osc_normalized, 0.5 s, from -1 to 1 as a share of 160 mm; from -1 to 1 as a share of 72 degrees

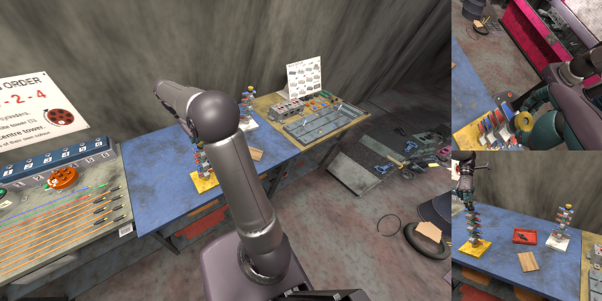R 506 71 1154, 0 0 -100, -81 -59 0, 26, tips 15 26 124, 24 67 126, 7 67 125, -10 43 56, -22 41 51. Base. Head -19 48. Camera 18 128 1638, 63 -22 -75, -33 -94 0

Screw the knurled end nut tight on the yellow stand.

[-0.003, -0.001, -0.004, -0.002, 0.001, -0.038, 0.11, 0.000, -0.104, 0.006, 0.006, 0.085, 0.000, 0.001, 0.079, 0.004, 0.003, 0.000, 0.017, -0.004, 0.000, 0.017, 0.000, 0.000, 0.000, 0.000, 0.000]
